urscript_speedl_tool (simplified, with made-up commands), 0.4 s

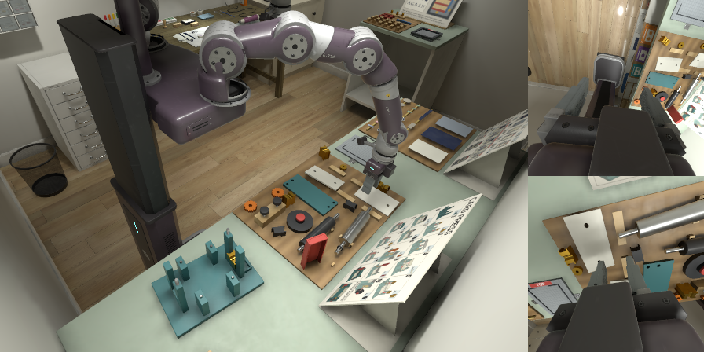R 390 741 747, -2 100 -1, -71 -2 -70, 37. L 66 448 1085, 0 100 0, 71 0 -71, 94. Base. Camera 1679, 3 69 72, 100 -5 0

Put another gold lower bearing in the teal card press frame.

right: speedl(in_tool([0.024, -0.103, 0.023, 0.02, 0.01, -0.04]), a=5)
right: rq_move(155)
left: speedl(in_tool([0.000, 0.000, 0.000, 0.00, 0.00, 0.00]), a=5)
left: rq_move(0)
set_base([0.000, 0.000, 0.000])
